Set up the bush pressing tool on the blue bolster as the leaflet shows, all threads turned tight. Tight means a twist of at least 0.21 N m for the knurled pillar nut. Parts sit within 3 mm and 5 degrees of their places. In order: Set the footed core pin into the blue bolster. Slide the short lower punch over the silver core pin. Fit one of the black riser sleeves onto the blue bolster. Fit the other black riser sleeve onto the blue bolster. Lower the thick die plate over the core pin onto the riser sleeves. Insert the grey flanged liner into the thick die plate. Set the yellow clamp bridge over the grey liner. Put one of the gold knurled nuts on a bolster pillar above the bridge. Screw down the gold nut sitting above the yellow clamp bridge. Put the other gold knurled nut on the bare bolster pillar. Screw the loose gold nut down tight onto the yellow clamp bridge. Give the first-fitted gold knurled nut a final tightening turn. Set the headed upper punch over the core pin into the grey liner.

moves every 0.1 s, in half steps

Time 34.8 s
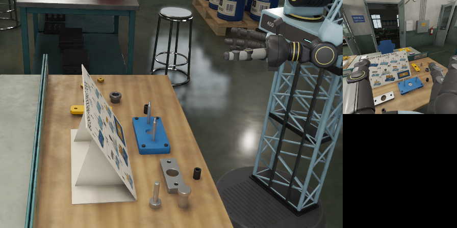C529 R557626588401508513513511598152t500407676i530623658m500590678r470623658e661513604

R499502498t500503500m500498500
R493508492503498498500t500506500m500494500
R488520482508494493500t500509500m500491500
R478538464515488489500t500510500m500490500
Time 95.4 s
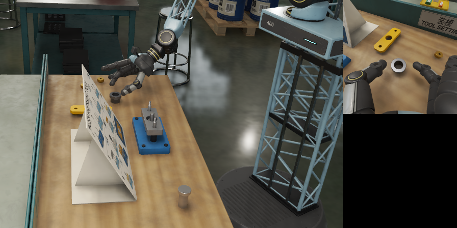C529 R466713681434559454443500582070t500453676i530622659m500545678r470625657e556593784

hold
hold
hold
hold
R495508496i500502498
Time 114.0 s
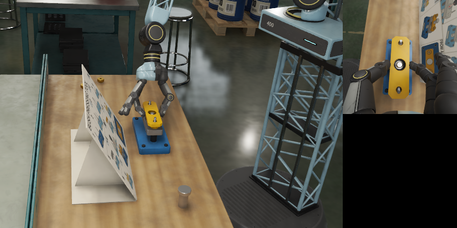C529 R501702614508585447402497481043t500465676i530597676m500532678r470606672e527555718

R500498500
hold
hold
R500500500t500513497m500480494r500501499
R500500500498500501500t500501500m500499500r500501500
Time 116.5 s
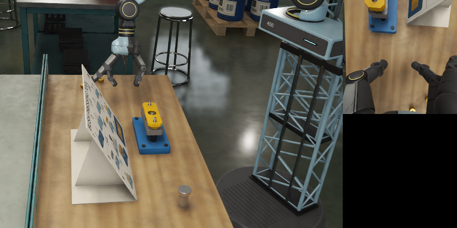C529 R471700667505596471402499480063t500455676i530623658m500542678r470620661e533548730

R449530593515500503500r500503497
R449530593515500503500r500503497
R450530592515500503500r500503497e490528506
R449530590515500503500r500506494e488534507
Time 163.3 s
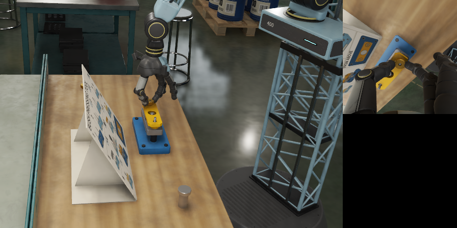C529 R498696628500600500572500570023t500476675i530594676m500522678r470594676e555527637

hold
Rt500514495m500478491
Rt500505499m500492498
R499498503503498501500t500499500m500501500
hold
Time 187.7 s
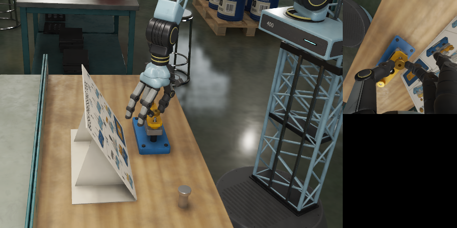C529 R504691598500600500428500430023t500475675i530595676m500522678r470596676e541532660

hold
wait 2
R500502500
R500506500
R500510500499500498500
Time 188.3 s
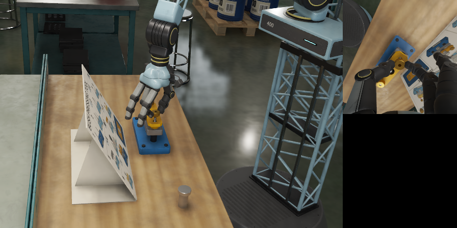C529 R504692598500600500428500430023t500475675i530595676m500522678r470596676e541532660

R500510500
R500512500
R500510500
R500510500
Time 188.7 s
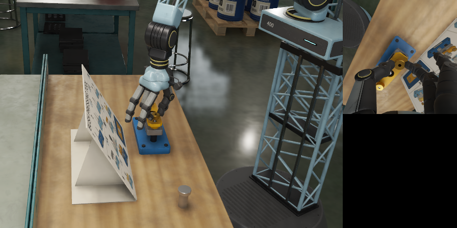C529 R504695598501600500428500430023t500475675i530595676m500522678r470596676e539534660

R501508502501500502500
R501508502
R502508499
R500506500
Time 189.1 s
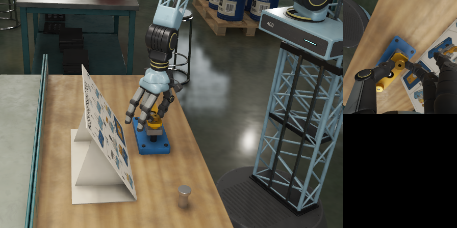C529 R504696598500600500428500430023t500475675i530595676m500522678r470596676e539535658

R500500500
hold
hold
R501500502
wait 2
R501500502500518500500
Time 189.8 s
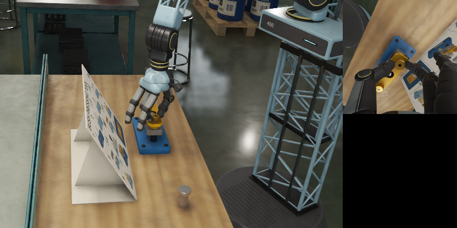C529 R504696598500600500428500431023t500475675i530595676m500522678r470596676e539535658

R500500500500542500500
R500500500500572500500
R501500502502592499500
R501500502502602499500
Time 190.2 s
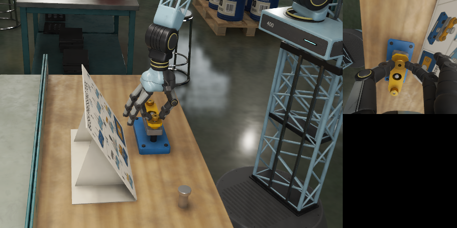C529 R504696598500600500402500479023t500475675i530595676m500522678r470596676e543532652

R502502499500606500500e528490455
R502500499500606500500
R501500502500602500500
R500502500500590500500
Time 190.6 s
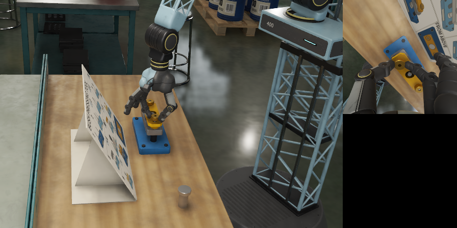C529 R504696599500600499414500552023t500475675i530595676m500522678r470596676e549530643

R502500499500572500500
R500500500500540500500
hold
hold
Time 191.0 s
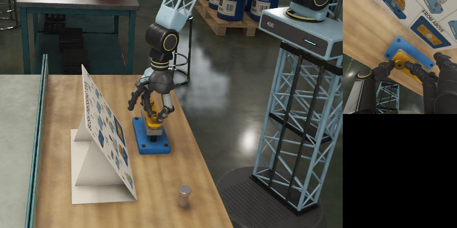C529 R504696599500600499430500571023t500475675i530595676m500522678r470596676e553530638

Rt500510497m500484494
Rt500503499m500494498
R500500500500494500500t500499500m500501500
R500498500500484500500
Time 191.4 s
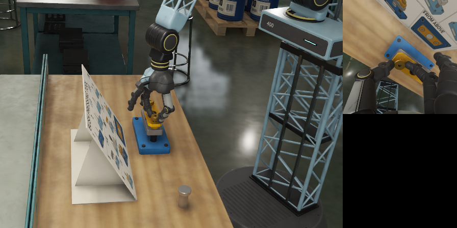C529 R504696598500600500429500570026t500474676i530595676m500523678r470596676e552530638

R500498500500462500500t500499500
R500500500500438500500t500499500m500500499e479504532
R500500500500414500500t500497500m500502500
R498500501500396500500t500496500m500504500
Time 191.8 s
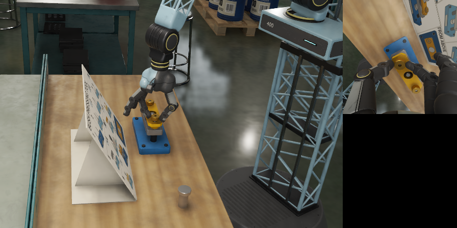C529 R504696598500600500403500526030t500472676i530595676m500525678r470596676e549530644

R500500500500388500500i500502499r500502499
R501500502500388500500t500499500i500514492r500514492
R500498500499390498500t500499500i500520489r500520488e465516556
R500498500499392498500i500518490r500520488
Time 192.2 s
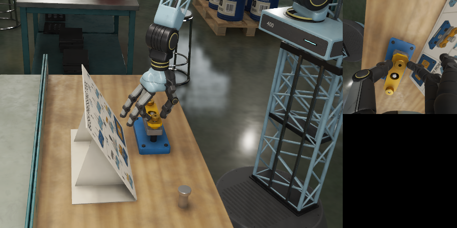C529 R504695598500600500415500447036t500470676i530610668m500528678r470611667e543533654

R498500501500396500500i500513491r500515489e467522553
R501502502500398500500i500510492r500509493
R500500500500398500500i500508493r500504496
R501500502500398500500r500503497
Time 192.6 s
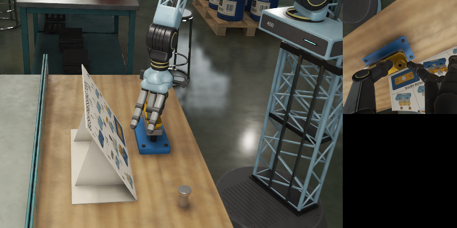C529 R504696598500600500465500406036t500469676i530622659m500528678r470620661e536537664

R498500501500400500500r500505496e473526547
R500500500500402500500r500503497
R498500501500402500500
R502500499500404500500r500505496e480528538
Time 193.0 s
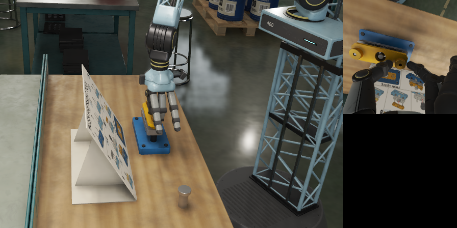C529 R504696599500600500545500411036t500469676i530624657m500529678r470619662e531542673

R502500499500406500500r500505496e475538546
R500500500500408500500e476540548
R498500501500410500500r500504497
R500500500500410500500
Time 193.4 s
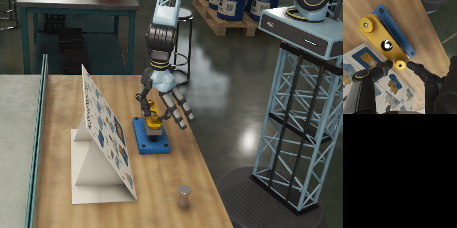C529 R504696598500600500591500458036t500469676i530624657m500529678r470624657e527550682

R500500500500410500500e486528528
R501502502500412500500
R498502501500412500500e488528527
R501498497500412500500
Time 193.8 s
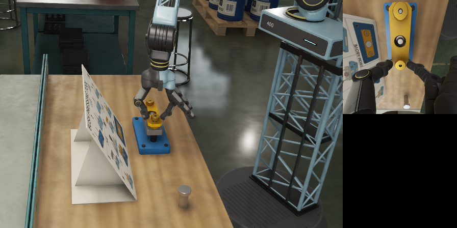C529 R504696598500600500598500522036t500469676i530624657m500529678r470624658e524555687

R502500499500420500500
R500500500500438500500e494518517
R500500500500458500500
R500500500500474500500
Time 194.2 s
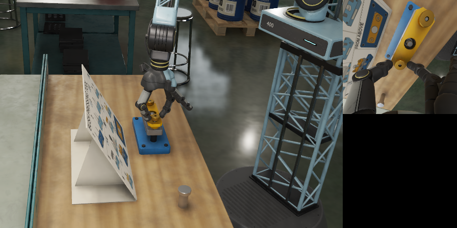C529 R504696598500600500581500559036t500469676i530624657m500529678r470624658e523559691

R500500500500484500500
R500500500500492500500
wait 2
Rt500501500m500499500
R502500499t500504500m500495500
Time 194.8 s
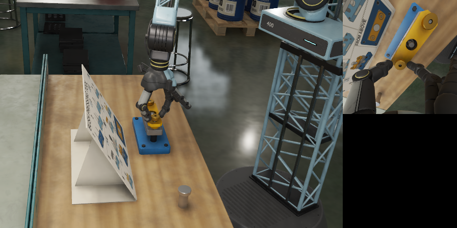C529 R504696598500600500577500564036t500469676i530624657m500528678r470624658e522560691

Rt500505500m500494500
R502500499500504500500t500505500m500494500
R502500499500514500500t500505500m500494500
R500500500500526500500t500505500m500500499
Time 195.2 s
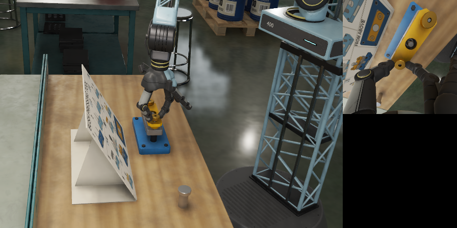C529 R504696598500600500580500560026t500474676i530624657m500524679r470624658e523559690

R500500500500552500500t500504499i500499501m500492497e504488491
R500500500500576500500t500510496i500495505m500481493r500497502
R503500501500586500500t500516493i500493506m500471488r500493506e508478482
R502498499500588500500t500518493i500492506m500470487r500491507
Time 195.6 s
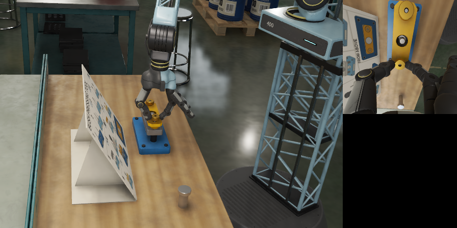C529 R504696598500600500597500524024t500476676i530622659m500523678r470620661e524556687

R500498500500590500500t500519493i500492506m500470487r500493505e521454456
R500498500500592500500i500492506r500495504e536430425
R500498500500594500500i500492505r500498501
R500498500500596500500i500492505
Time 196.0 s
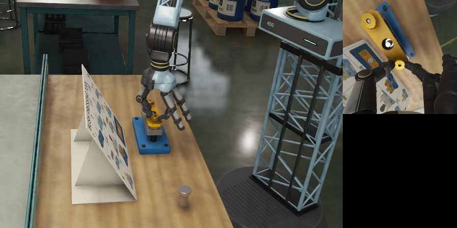C529 R504696598500600500587500452023t500475676i530610668m500521678r470609670e530545676

R500498500500596500500i500492505m500471488r500499500
R500498500500598500500i500492505r500495503
R500498500502600499500i500492504m500471487r500493504
R500498500500602500500
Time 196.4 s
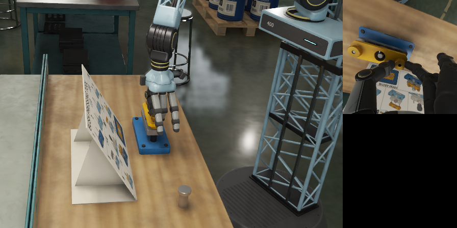C529 R504696598500600500534500406023t500476676i530601674m500522678r470604672e535539667

R500498500500602500500
R503496501500602500500i500496502r500496502
R501498502502604499500
R500498500502604499500e526484456
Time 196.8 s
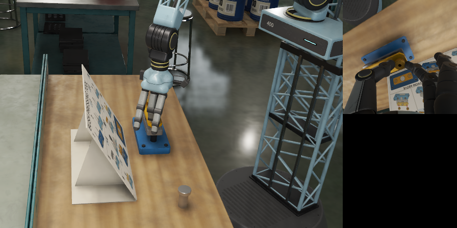C529 R504696598500600500460500408023t500476676i530596676m500522678r470600675e541534657

R500496500500606500500i500499500r500498501
R501496502500606500500
R503496501500606500500
R502496499502606499500
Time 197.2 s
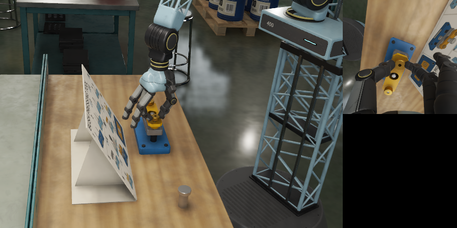C529 R504696598500600499408500462023t500476676i530594676m500522678r470598675e546531647

R500496500502606499500
R502496499502606499500e529492458
R503496501501606502500
R501496502500596500500
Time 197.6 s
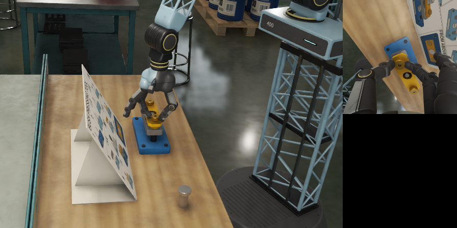C529 R504696598500600500407500538023t500476676i530594676m500522678r470598675e553530638

R500496500500580500500
R500496500500552500500
R502496499500522500500
hold
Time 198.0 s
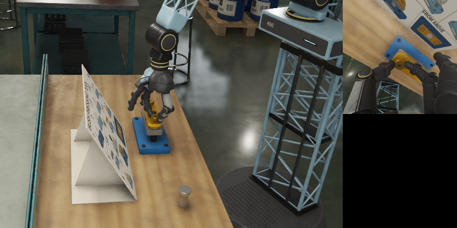C529 R504696598500600500430500572023t500476676i530594676m500522678r470598675e556529633

hold
Rt500513495m500479492r500499500
R500496500500498500500t500504499m500494498
R500496500500492500500t500499500m500501500r500501500
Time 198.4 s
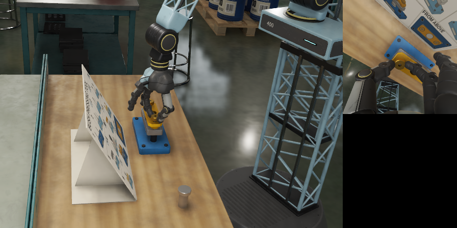C529 R504696598500600500429500571025t500475676i530594676m500523678r470597676e556529633

R500496500500484500500r500501500
R501498502500464500500t500499500
R501500502500440500500m500500499
R501500502500414500500t500496500m500502500
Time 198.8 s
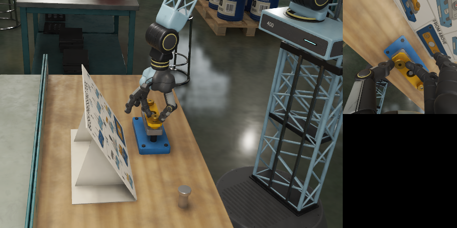C529 R504695598500600500410500544028t500473676i530594676m500525678r470598675e554529635

R500500500500396500500t500494499i500511494m500505499r500510494
R500500500500388500500t500495500i500520489r500515491e464508554
R500502500500388500500t500498500i500520488m500502500r500516490
R499502503499388498500i500518488r500515489
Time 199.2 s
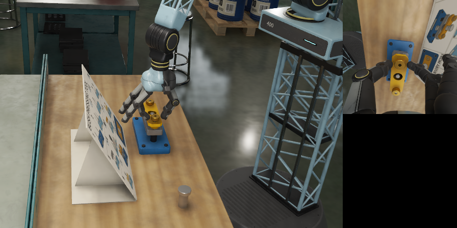C529 R504696598500600500406500465037t500469676i530614665m500529678r470613666e548530645

R501500502499388498500i500512491r500512491
R500498500500390500500r500509493
R500500500500392500500i500503497
R500502500500394500500i500502498r500502498
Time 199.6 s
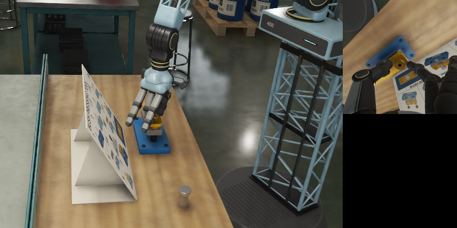C529 R504696598500600500460500408036t500469676i530623658m500529678r470623658e542533655

R499502503500394500500e467524555
R500500500500394500500r500502498
R500500500499396498500r500503497
R500500500499400498500
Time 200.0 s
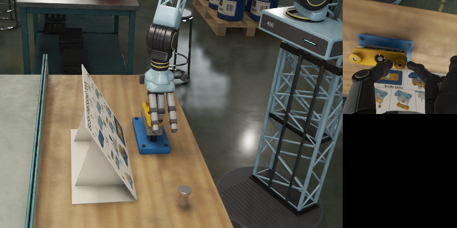C529 R504696598500600500535500406036t500469676i530624657m500529678r470622659e535538666

R500500500500402500500
R500500500500404500500
R502500499500406500500r500504496e479528539
R500502500500406500500
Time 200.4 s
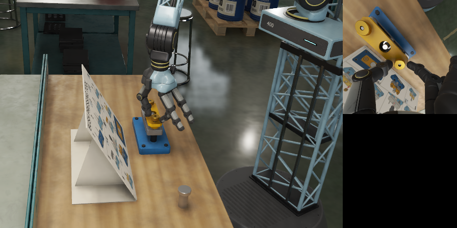C529 R504696598500600501587500451036t500469676i530624657m500529678r470622659e531544674

R500500500500408500500e476538548
R500500500500410500500
R500500500500410500500
R500500500500410500500e485528531
